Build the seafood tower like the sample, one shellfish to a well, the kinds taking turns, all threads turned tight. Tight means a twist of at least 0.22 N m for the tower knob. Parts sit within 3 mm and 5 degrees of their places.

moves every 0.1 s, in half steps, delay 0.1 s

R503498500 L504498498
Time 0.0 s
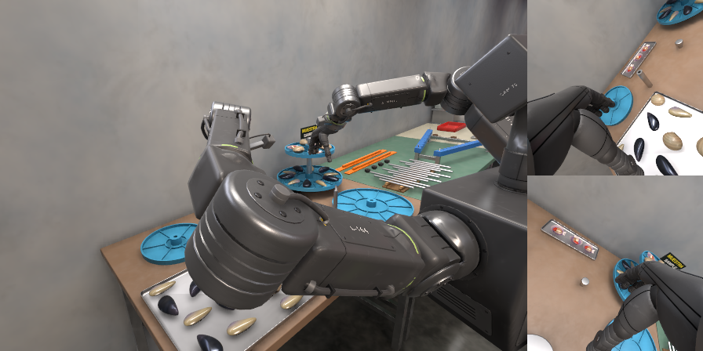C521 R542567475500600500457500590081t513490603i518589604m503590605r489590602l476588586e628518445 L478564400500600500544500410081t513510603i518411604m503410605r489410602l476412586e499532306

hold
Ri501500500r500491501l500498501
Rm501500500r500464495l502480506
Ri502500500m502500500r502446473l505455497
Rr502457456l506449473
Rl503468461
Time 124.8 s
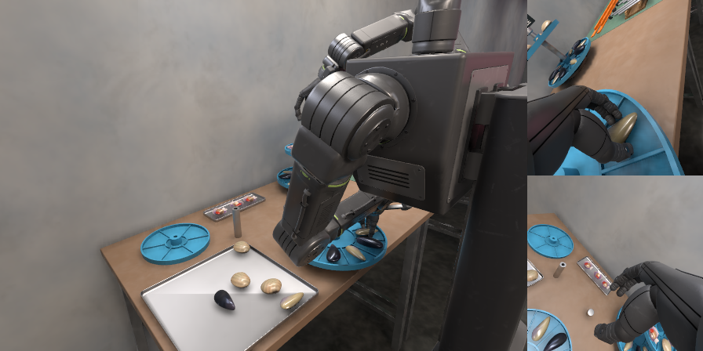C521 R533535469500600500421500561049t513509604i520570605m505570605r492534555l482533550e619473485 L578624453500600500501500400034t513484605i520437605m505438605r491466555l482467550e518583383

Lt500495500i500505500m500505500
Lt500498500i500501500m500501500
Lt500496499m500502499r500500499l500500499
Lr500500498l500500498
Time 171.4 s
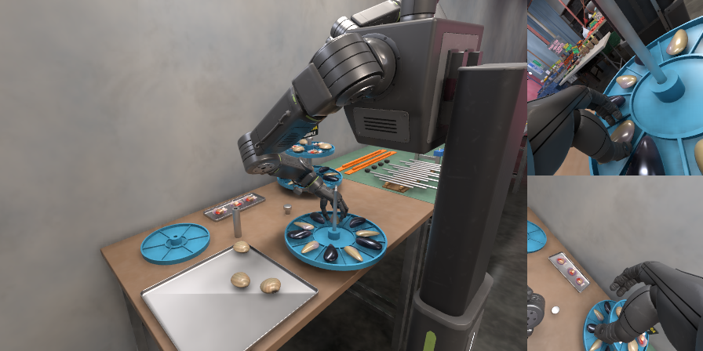C521 R541521504500600500421500561049t513509604i520570605m505570605r492534555l482533550e627459519 L555621471516598494409517537032t513483604i520439605m505438605r492467556l482468550e496549428

L507500501
L509500502
hold
L504498501
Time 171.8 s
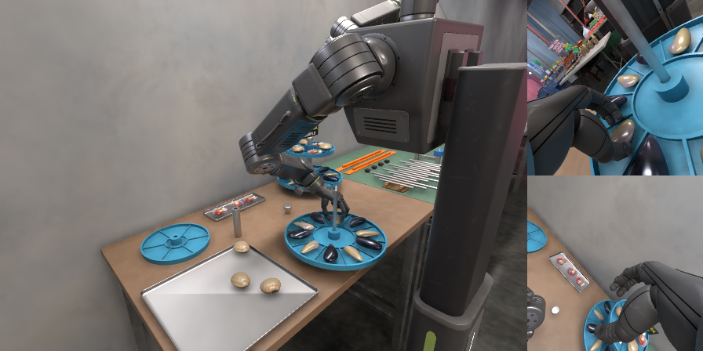C521 R541521504500600500421500561049t513509604i520570605m505570605r492534555l482533550e627459519 L556622472516599494409517537032t513483604i520439605m505438605r492467556l482468550e496549429

hold
L498490499
L496482499
L497470497504500508500
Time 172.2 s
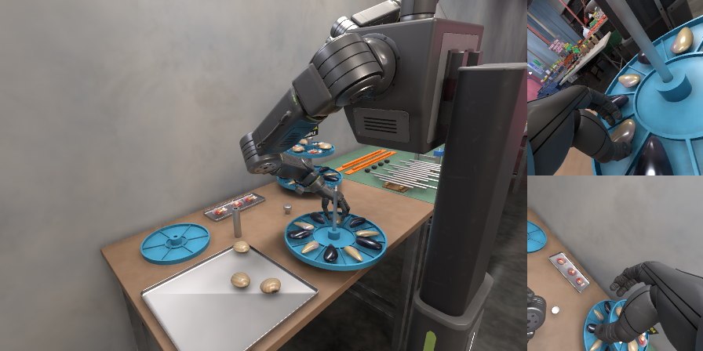C521 R541521504500600500421500561049t513509604i520570605m505570605r492534555l482533550e627459519 L556621472516599494409517537032t512483604i520439605m505438605r492467556l482468550e497549429

L500462497506500515500
L507456495509500523500
L508458494511500527500
L508468494511500522500
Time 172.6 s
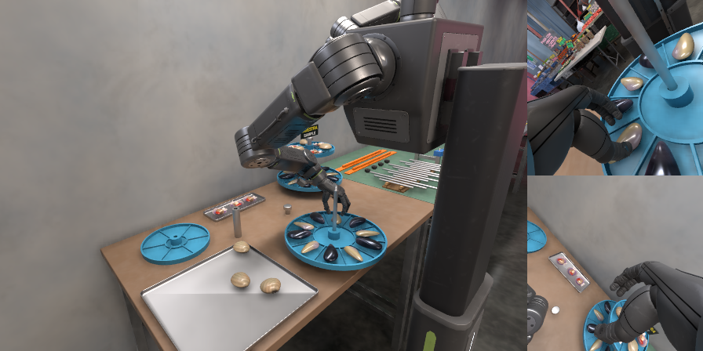C521 R541521504500600500421500561049t513509604i520570605m505570605r492534555l482533550e627459519 L556616472508600497408509538032t512483604i520439605m505438605r492467556l482468550e494545430

hold
L503492497
hold
hold
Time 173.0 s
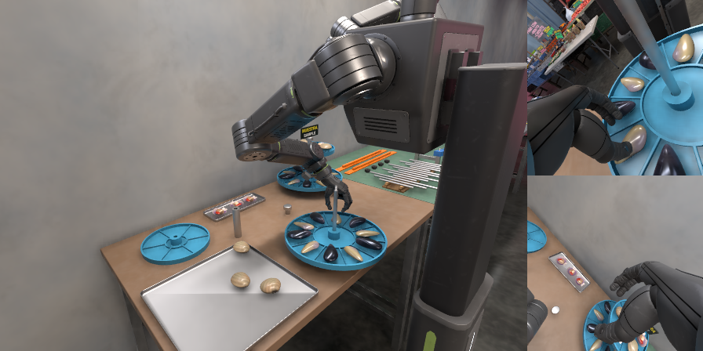C521 R541521504500600500421500561049t513509604i520570605m505570605r492534555l482533550e627459519 L556613472500600501407500538032t512483604i520439605m505438605r492467556l482468550e491541432

hold
L507502516
L513508534499500502500e533500529
L519520552
L521532556
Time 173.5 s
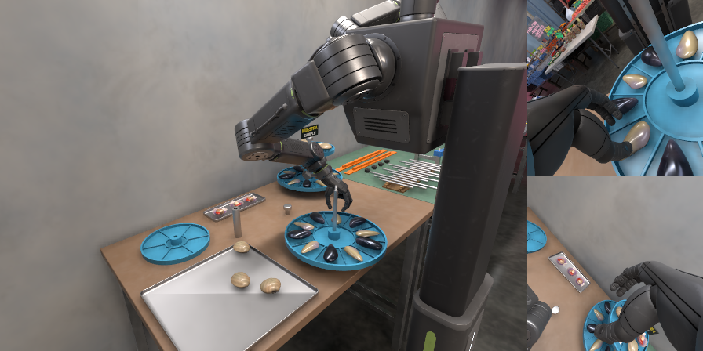C521 R541521504500600500421500561049t513509604i520570605m505570605r492534555l482533550e627459519 L557613475500600500407500538032t512483604i520439605m505438605r492467556l482468550e493542433

L519542544
L511548524e550538505
L504544508e538540492
L501536498e529536487
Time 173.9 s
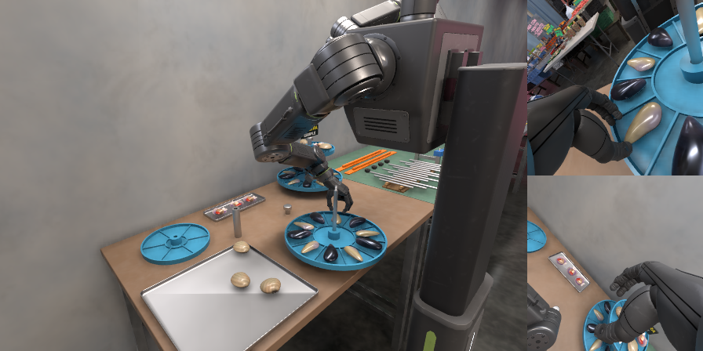C521 R541521504500600500421500561049t513509604i520570605m505570605r492534555l482533550e627459519 L560620482500600499407500538032t512483604i520439605m505438605r492467556l482468550e502545438

L501522496
L504512495
L507504495
L507500498
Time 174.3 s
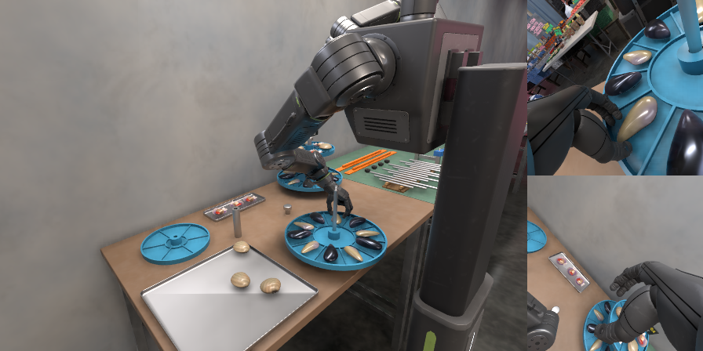C521 R541521504500600500421500561049t513509604i520570605m505570605r492534555l482533550e627459519 L560624482500600500407500538032t512483604i520439605m505438605r492467556l482468550e506549436

L507498498
L507498498
hold
hold
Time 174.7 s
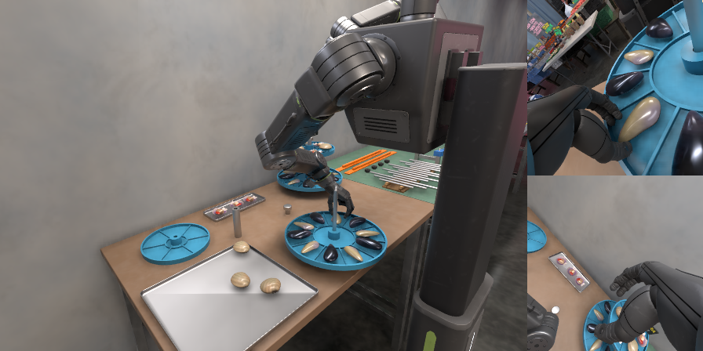C521 R541521504500600500421500561049t513509604i520570605m505570605r492534555l482533550e627459519 L561624482500600500407500538032t512483604i520439605m505438605r492467556l482468550e506549436

L498486499
L495472496
L488456483
L483446468
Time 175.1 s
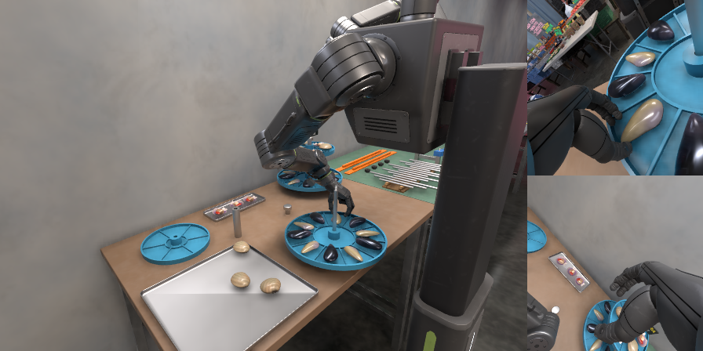C521 R541521504500600500421500561049t513509604i520570605m505570605r492534555l482533550e627459519 L561621482500600500407500538032t512483604i520439605m505438605r492467556l482468550e506549436

L480448455
L480454452
L485470465
L491482480
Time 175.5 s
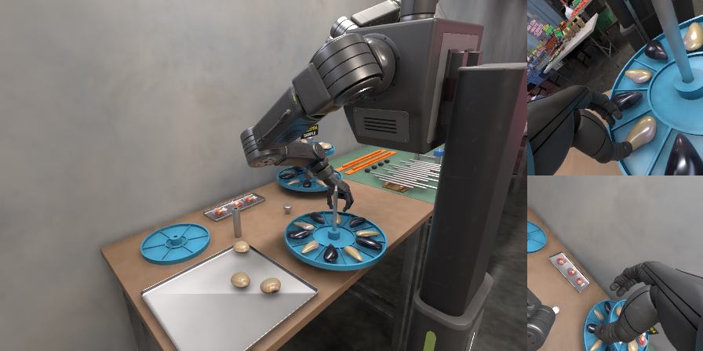C521 R541521504500600500421500561049t513509604i520570605m505570605r492534555l482533550e627459519 L558614476499600500407499538032t512483604i520439605m505438605r492467556l482468550e497546433

hold
hold
hold
hold
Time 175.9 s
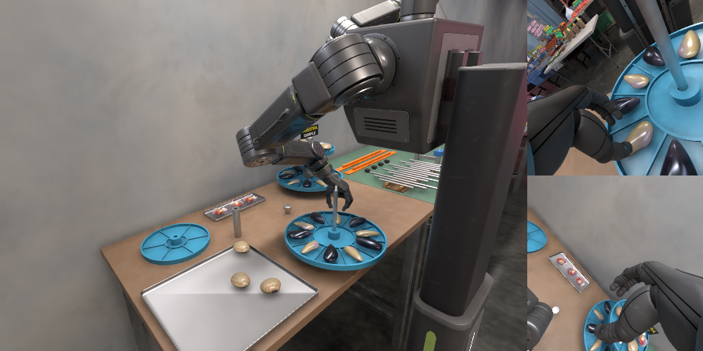C521 R541521504500600500421500561049t513509604i520570605m505570605r492534555l482533550e627459519 L558612475500600500407500538032t512483604i520439605m505438605r492467556l482468550e495545431

L488484493500506500500
L472470487501514498500
L441464478500524500500e461466491
L410470468500534500500e446448490
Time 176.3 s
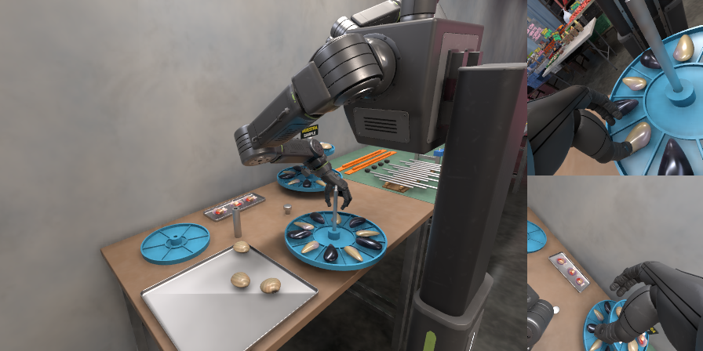C521 R541521504500600500421500561049t513509604i520570605m505570605r492534555l482533550e627459519 L556610474500600500409500541032t512483604i520439605m505438605r492467556l482468550e493544431

L382482458500542500500e439434489
L368492449500546500500e438424488
L374498436500546500500e440418488
L390502420499546502500e446426481
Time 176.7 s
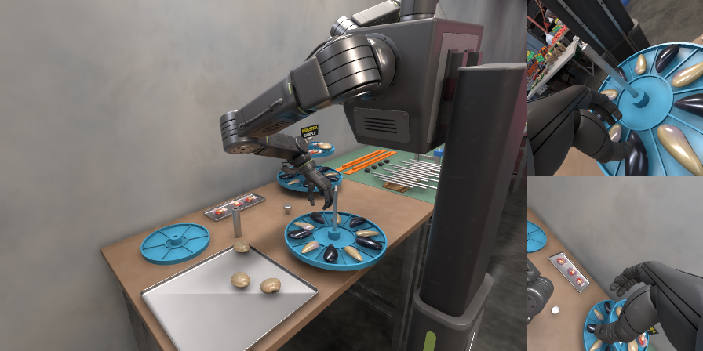C521 R541521504500600500421500561049t513509604i520570605m505570605r492534555l482533550e627459519 L538607468500600501420499560032t512483604i520439605m505438605r492467556l482468550e485535429

L432502403499544502500e455446473
L476504390497544500500e469468475
L518508383497542500500e484490482
L541516386497542500500e498506493
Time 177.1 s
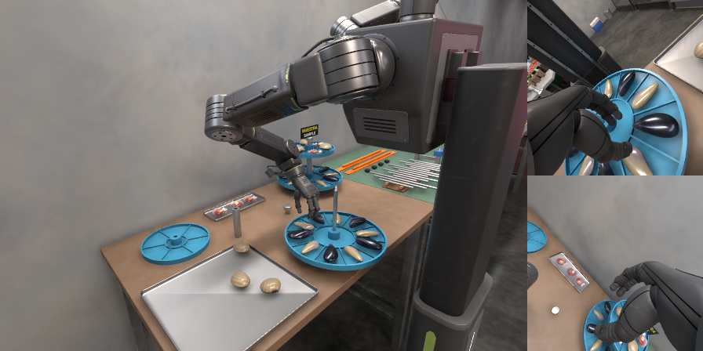C521 R540521504500600500421500561049t513509604i520570605m505570605r492534555l482533550e627459519 L528608454500600501436499577032t512483604i520439605m505438605r492467556l482468550e477526425

L545526407498534499500e509518502
L537532432500528500500
L524528461
hold
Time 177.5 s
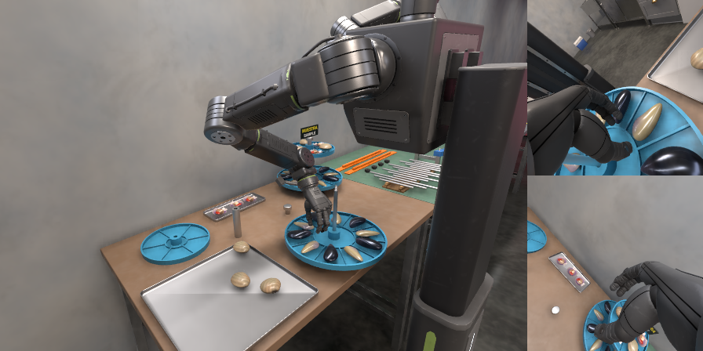C521 R541521504500600500421500561049t513509604i520570605m505570605r492534555l482533550e627459519 L534612440500600500451499587032t512483604i520439605m505438605r492467556l482468550e477527424

L505506491
hold
hold
L501514498491500495500
L500528500482500490500
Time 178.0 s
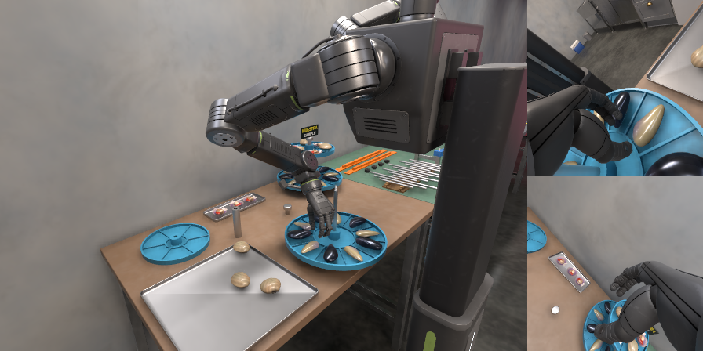C521 R541521504500600500421500561049t513509604i520570605m505570605r492534555l482533550e627459519 L535613439500600500453500588032t512483604i520439605m505438605r492467556l482468550e478529425

L502540501480500489500
L502542501484500492500
L501534498489500494500
L500526497
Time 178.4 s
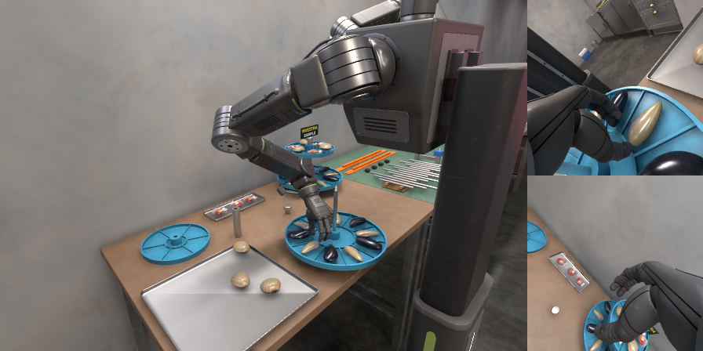C521 R541521504500600500421500561049t513509604i520570605m505570605r492534555l482533550e627459519 L536618439505600491454510588032t512483604i520439605m505438605r492467556l482468550e481534426

L501516496
L501508493
L502504491
L503500490
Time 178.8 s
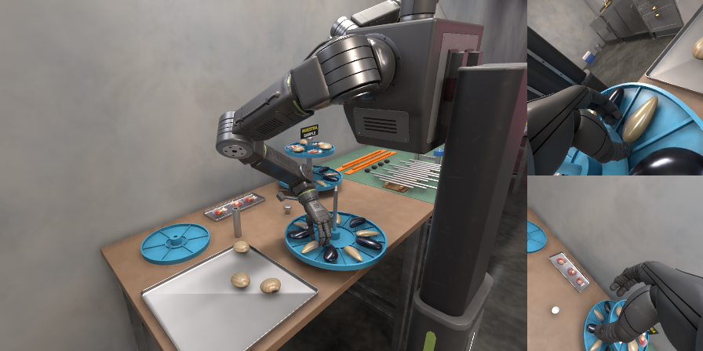C521 R541521504500600500421500561049t513509604i520570605m505570605r492534555l482533550e627459519 L536622438506599489454513588032t512483604i520439605m505438605r492467556l482468550e483537426

L505500491
L505498491
hold
hold
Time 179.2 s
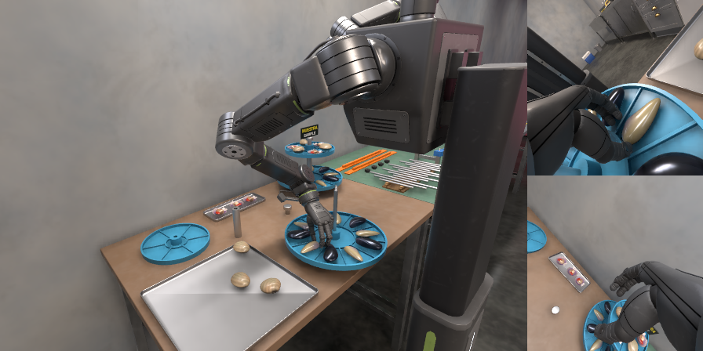C521 R541521504500600500421500561049t513509604i520570605m505570605r492534555l482533550e627459519 L536622437506599489454513588032t512483604i520439605m505438605r492467556l482468550e482537425

L503486500502500501500
L500472503503500503500
L500454503512500507500e479460504
L498448499521500512500e472448500
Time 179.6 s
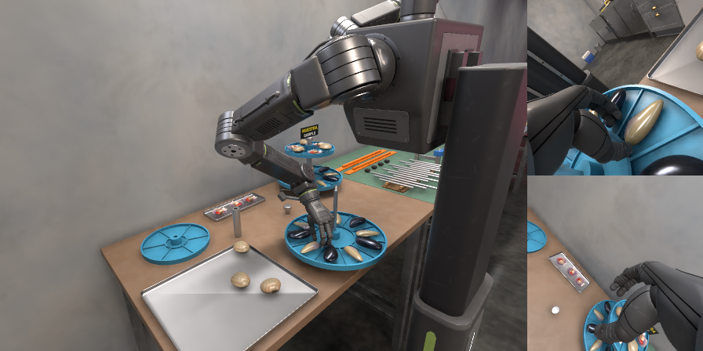C521 R541521504500600500421500561049t513509604i520570605m505570605r492534555l482533550e627459519 L536620437506599490454512588032t512483604i520439605m505438605r492467556l482468550e482536425

L501458496522500511500
L501474496
hold
hold
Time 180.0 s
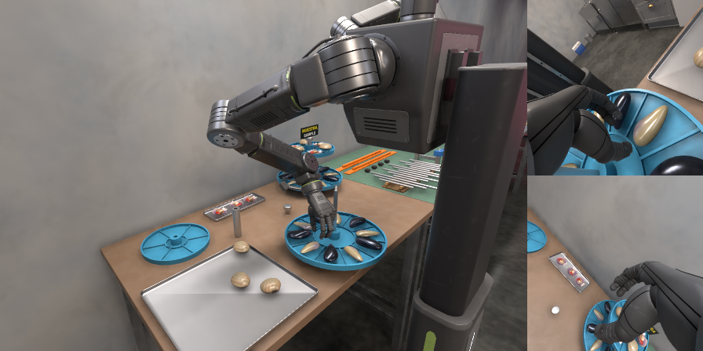C521 R541521504500600500421500561049t513509604i520570605m505570605r492534555l482533550e627459519 L536614438500600500453500588032t512483604i520439605m505438605r492467556l482468550e478529425

hold
hold
L484496507500492500500t500505500i500495500m500495500
L465490518500482500500
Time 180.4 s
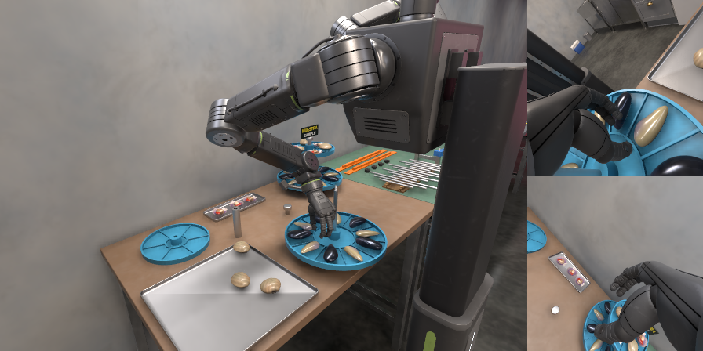C521 R541521504500600500421500561049t513509604i520570605m505570605r492534555l482533550e627459519 L536613438500600500453500588032t512483604i520438605m505438605r492467556l482468550e478529425

L437482533500468500500
L414478546500458500500
L392474556500448500500e461468450
L381472563500442500500
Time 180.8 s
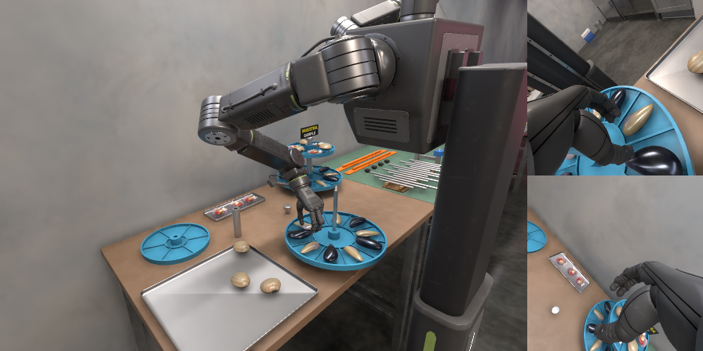C521 R541521504500600500421500561049t513509604i520570605m505570605r492534555l482533550e627459519 L526611443500600500439500580041t512488604i520434605m505433605r492467556l482468550e474526420

L376468566500438500500
L375468568500438500500
L373470570502438501500e483484470
L373470570502438501500e490488481
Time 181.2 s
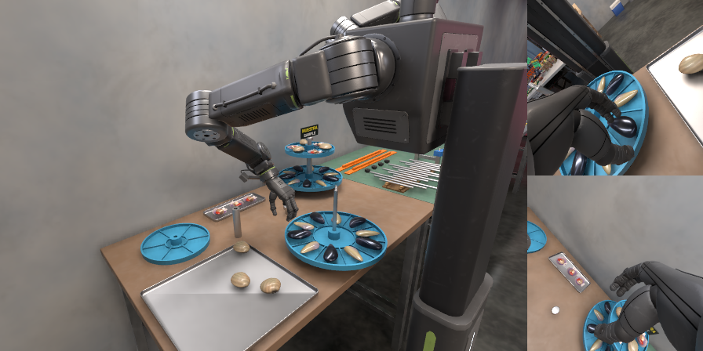C521 R540521504500600500421500561049t513509604i520570605m505570605r492534555l482533550e627459519 L507606454500600500417501556042t512488604i520434605m505433605r492467556l482468550e469522412

L373472570502438501500e495490493
L375474568502438501500e500496503
L380478565502440501500e505502517
L389484559502446501500
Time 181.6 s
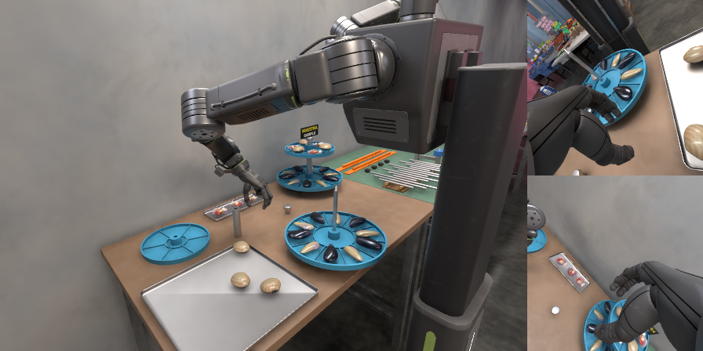C521 R540521504500600500421500561049t513509604i520570605m505570605r492534555l482533550e627459519 L487602464500600500403500525042t512488604i520434605m505433605r492467556l482468550e468521410

L408494549502456501500
L430502538500466503500
L457506524
L480504512499490502500
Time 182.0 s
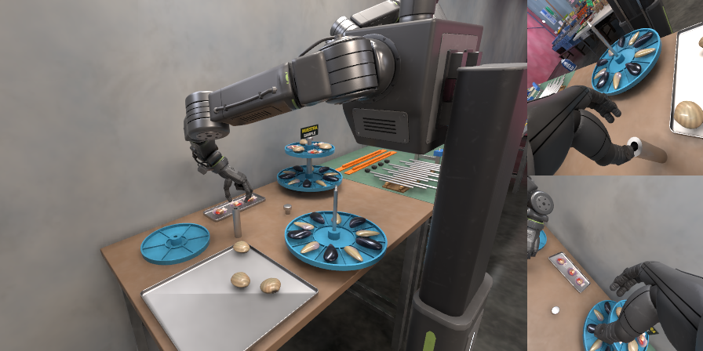C521 R540521504500600500421500561049t513509604i520570605m505570605r492534555l482533550e627459519 L473601472500600500400500502042t512488604i520434605m505433605r492467556l482468550e469522413

hold
hold
hold
hold
hold
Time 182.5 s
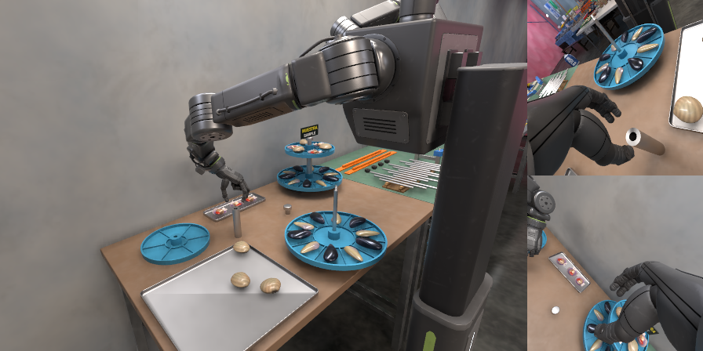C521 R540521504500600500421500561049t513509604i520570605m505570605r492534555l482533550e627459519 L471602473500600500400500499042t512488604i520434605m505433605r492467556l482468550e470523415

hold
hold
L504498498
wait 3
L501516498
L501532498
L503544497
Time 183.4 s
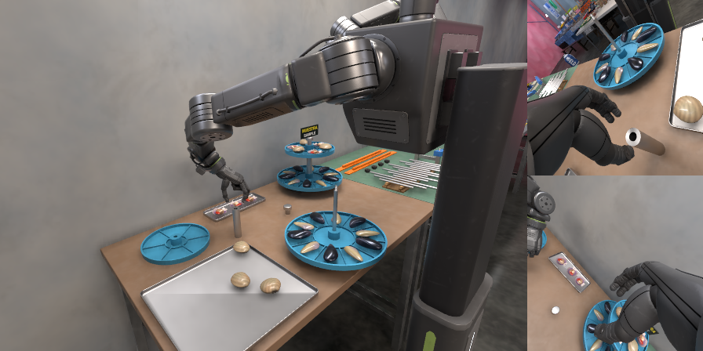C521 R540521504500600500421500561049t513509604i520570605m505570605r492534555l482533550e627459519 L471603473500600500400500499042t512488604i520434605m505433605r492467556l482468550e470524415

L503546497502500501500
L503540497
L503532497t500496500i500502500m500503500
L501520498t500494500i500505500m500505500
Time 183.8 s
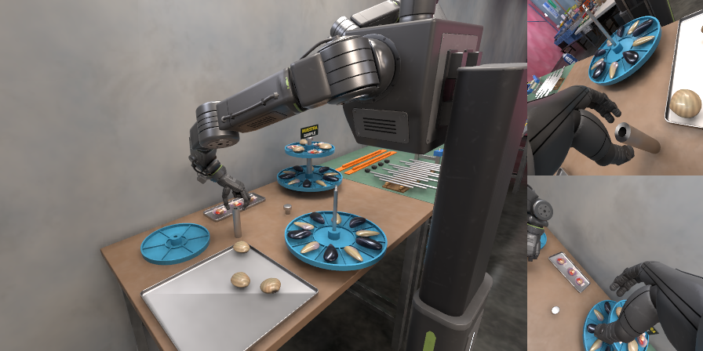C521 R540521504500600500421500561049t513509604i520570605m505570605r492534555l482533550e627459519 L471610473500600500400500499041t512488604i520434605m505433605r492467556l482468550e473528418

Lm500505500
L501506498t500495500i500504500m500505500
Lt500496500i500504500m500505500
Lt500496500i500504500m500505500
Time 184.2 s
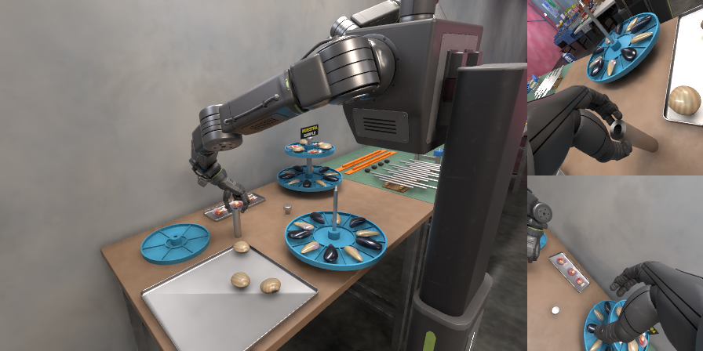C521 R540521504500600500421500561049t513509604i520570605m505570605r492534555l482533550e627459519 L471612474500600500400500499029t512481604i520439605m505440605r492467556l482468550e475530419

L503500497t500496500i500504500m500505500
Lt500496500i500504500m500506500
Lt500496500i500504500m500506500
Lt500501500i500504501m500500499
Lt500499499i499500500m500502499
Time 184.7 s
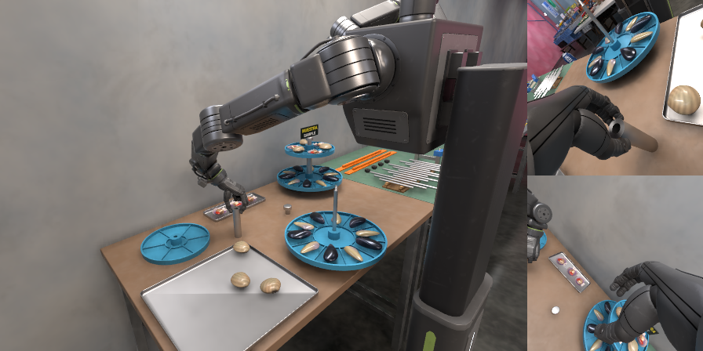C521 R540521504500600500421500561049t513509604i520570605m505570605r492534555l482533550e627459519 L471612473500600500400500499021t512479605i520444605m505446606r492467556l482468550e475531419

L501494498t501493498i499501499m500504498
L501488498t501488497i499502498m500506498r500500498l501499498
L505474497t501489498i500503499
L511460493r500500497e478468482
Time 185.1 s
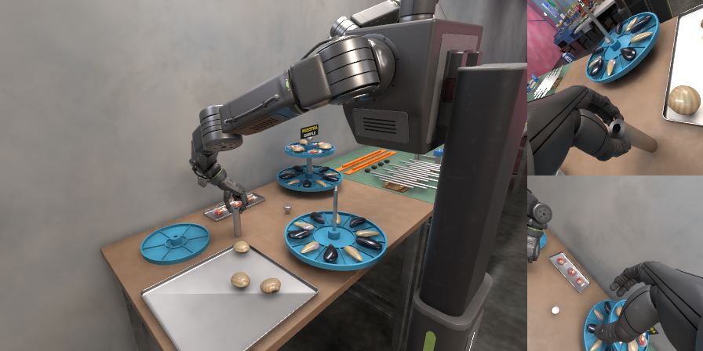C521 R540521504500600500421500561049t513509604i520570605m505570605r492534555l482533550e627459519 L471612474500600500400500499020t513478604i520444605m505446605r492467555l482467549e475530419

L526442490t500491498l500500498e467454468
L544424484t500490498i499504499m500506498r500500498e460442457
L567410478t500489497i499505499m500507498r500500498l500500498e457436445
L588400471t500488497r500500498l500500498e460432441
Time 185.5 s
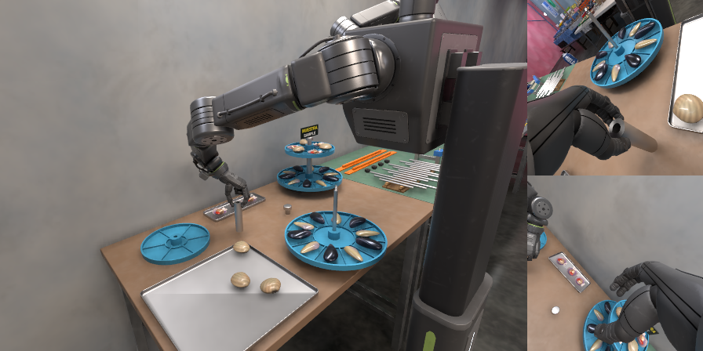C521 R540521504500600500421500561049t513509604i520570605m505570605r492534555l482533550e627459519 L474605473499600500400499499020t513477604i520445605m505446605r492467552l482467547e470524414

L602398467r500500498e466434444
L612400465r500500498l500499498e474440450
L616404463r499500498e480444461
L620406461500500497500e485446467
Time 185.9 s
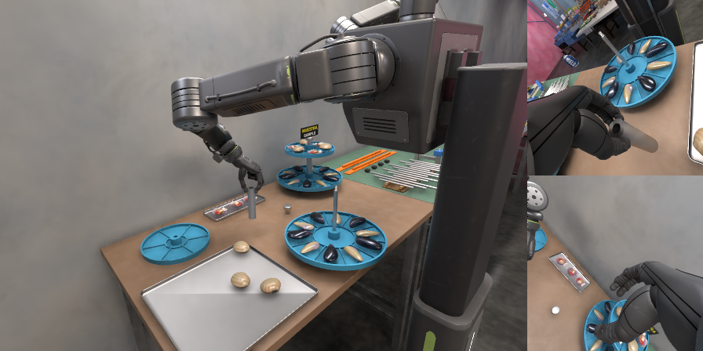C521 R540521504500600500421500561049t513509604i520570605m505570605r492534555l482533550e627459519 L488590469499600500400499499019t513477604i520445605m505446606r492467550l482467544e464514405

L623408461e491450480
L624410462r500499499l500499499e495450491
L624412462e496454499
L624414462e502452510
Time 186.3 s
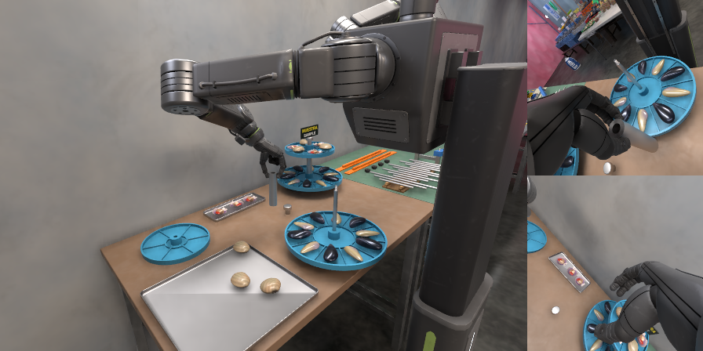C521 R540521504500600500421500561049t513509604i520570605m505570605r492534555l482533550e627459519 L506576463499600501400499499019t513477604i520445605m505446606r491467548l482466543e462505400

L625418460e505452517
L627420459e510450529
L628424460r500499499e514450540
L628430460e518448548
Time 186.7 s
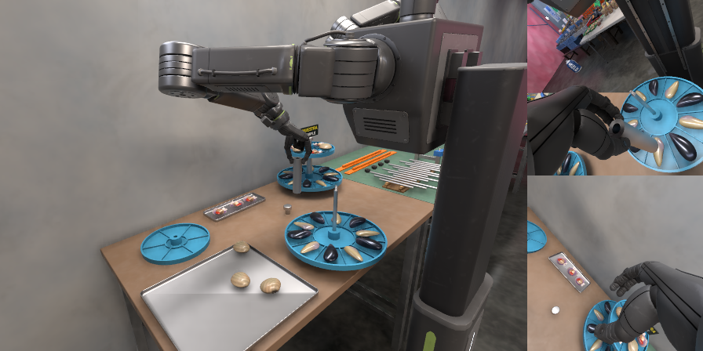C521 R540521504500600500421500561049t513509604i520570605m505570605r492534555l482533550e627459519 L525563458499600501400499499019t513477604i520445605m505446606r492466548l482465543e463497402

L618446462e521452553
L606462465
L581488473
L556506482
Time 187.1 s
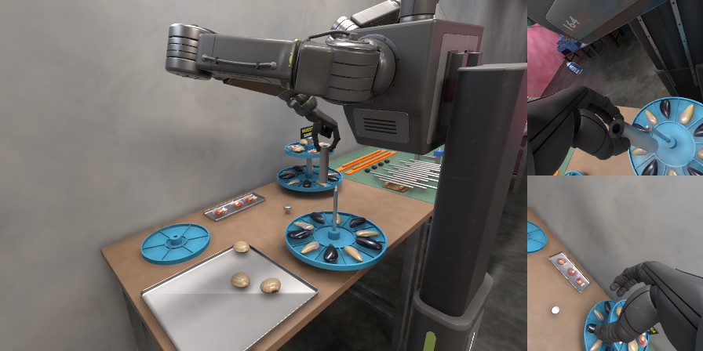C521 R541521504500600500421500561049t513509604i520570605m505570605r492534555l482533550e627459519 L543554452499600500400499499019t513477604i520445605m505446606r492465547l482465543e466489410

L532512490
hold
hold
hold
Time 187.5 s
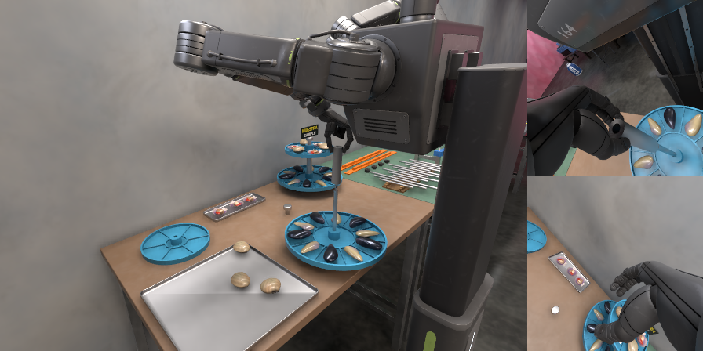C521 R541521504500600500421500561049t513509604i520570605m505570605r492534555l482533550e627459519 L550555450500600500400500499019t513477604i520445605m505446606r492465547l482465543e468488415

L501500496
hold
hold
L501504498501500498500
L498508499
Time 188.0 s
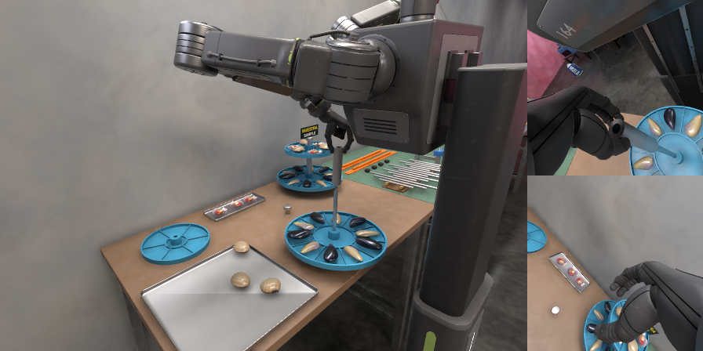C521 R541521504500600500421500561049t513509604i520570605m505570605r492534555l482533550e627459519 L551555450500600500400500499019t513477604i520445605m505446606r492465547l482465543e468488415

L498512499
L498512499501500498500
L501514498
L501514498
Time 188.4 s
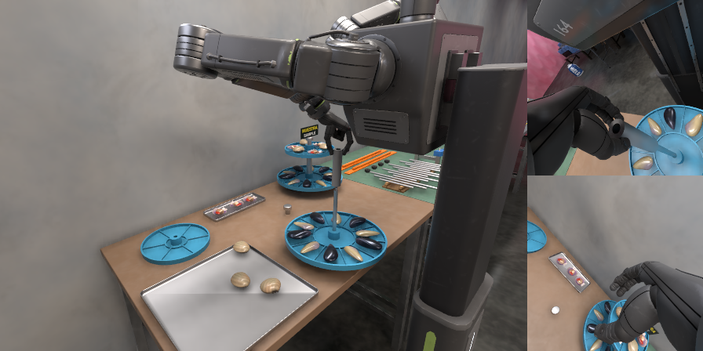C521 R540521504500600500421500561049t513509604i520570605m505570605r492534555l482533550e627459519 L550556450501600501400501499019t513477604i520445605m505446606r492465547l482465543e468489415

L503514497
L503514497
hold
hold
